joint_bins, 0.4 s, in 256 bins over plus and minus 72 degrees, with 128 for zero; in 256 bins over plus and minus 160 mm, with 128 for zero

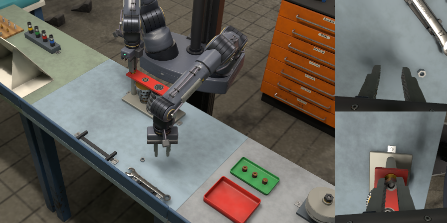R joints -46 14 -30 126 -17 49 122, 324 -152 164, -1 0 -100, -100 7 1, 16. L joints -2 63 9 51 -30 71 -134, 645 157 85, 0 0 -100, 48 -88 0, 33. Torso joints 575. Base. Camera 1572 600 1246, -67 -31 -68, -44 90 3

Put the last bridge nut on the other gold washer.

128 128 128 128 128 128 128 0 120 143 131 116 125 128 118 76 128 128 128 128
